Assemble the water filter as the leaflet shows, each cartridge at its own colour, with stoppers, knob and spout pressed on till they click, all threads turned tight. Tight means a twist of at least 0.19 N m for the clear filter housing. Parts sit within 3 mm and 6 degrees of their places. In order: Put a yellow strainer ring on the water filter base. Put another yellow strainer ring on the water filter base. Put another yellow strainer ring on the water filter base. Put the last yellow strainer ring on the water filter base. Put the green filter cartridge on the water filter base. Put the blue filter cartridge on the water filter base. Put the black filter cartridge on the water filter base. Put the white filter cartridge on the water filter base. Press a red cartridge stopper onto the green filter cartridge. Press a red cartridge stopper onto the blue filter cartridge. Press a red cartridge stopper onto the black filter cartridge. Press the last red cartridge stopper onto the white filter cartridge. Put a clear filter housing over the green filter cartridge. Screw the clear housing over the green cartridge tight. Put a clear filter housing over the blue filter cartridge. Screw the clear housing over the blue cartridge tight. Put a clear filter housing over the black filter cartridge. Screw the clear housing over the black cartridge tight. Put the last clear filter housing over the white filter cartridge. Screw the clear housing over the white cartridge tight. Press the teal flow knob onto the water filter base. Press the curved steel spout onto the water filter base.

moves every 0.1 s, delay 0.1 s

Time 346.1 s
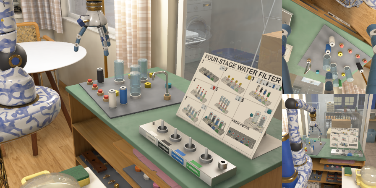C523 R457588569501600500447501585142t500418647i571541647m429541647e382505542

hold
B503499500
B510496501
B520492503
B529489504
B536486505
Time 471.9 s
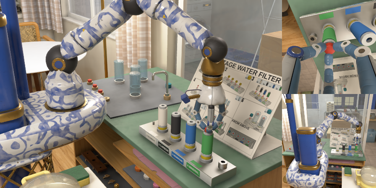C523 R553629479501600500513500599015t500485645i514509645m487507645e495538530

hold
hold
R500501500t500509496i488493494m512494494e503503502
R500503500t500500501i499500500m501500500
R500503500t500499500i501500500m499500500
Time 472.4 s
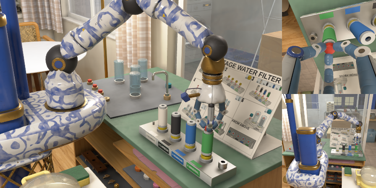C523 R553628479501600500513500599015t500485646i514509645m487507646e495538530

Rt500499499i501501499m499501499
R500500500t500498499i501501499m499501499
Rt500498499i502501499m498501499
R500498500t500494500i506503500m494503500
R499493501t500494501i505503501m495504501
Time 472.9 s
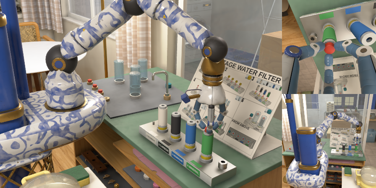C523 R553629479501600500513500599021t500482645i517511645m484508645e495538530

R498483503500496500500t500495501i503501501m496503501
R495474507500492500500i501500501m498502501
R487472519500489500500
R478477531500487500500t500499500
R472488541500485500500
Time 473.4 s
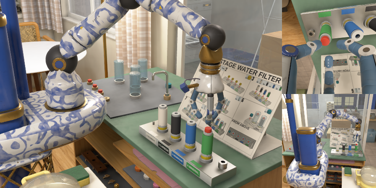C523 R551621482501600500506500600033t500476646i521513646m479512646e490532533

R469499544500485501500e468474523
R468506546500485501500e469478521
R468509547500484501500
R468510546500484501500
R468510545500484501500
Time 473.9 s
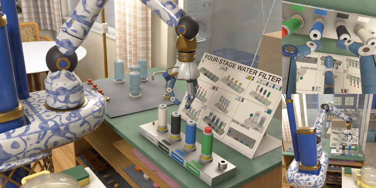C523 R535619506502600500476500597033t500475646i521512646m479512646e472518543

R469510546500485501500
R469510546500485501500
R469510546500485501500
R468510545500484501500
R468510545500484501500
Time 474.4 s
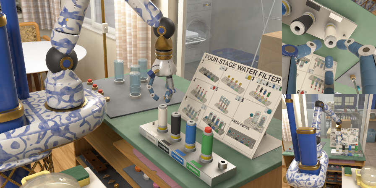C523 R519624531501600500450501586033t500475646i521512646m479512646e456510546

R469510544501485501500
R469509545501485501500
R468509545500485501500
R468510545500485500500
R469510545501485500500
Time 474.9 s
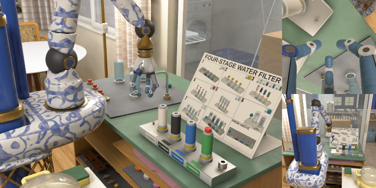C523 R503629555501600499427501568033t500475646i521512646m479512646e447508547

R469510544501485501500e493501513
R469510545501484501500e494502517
R469510545500484501500
R469509545500485501500
R470509545501485501500
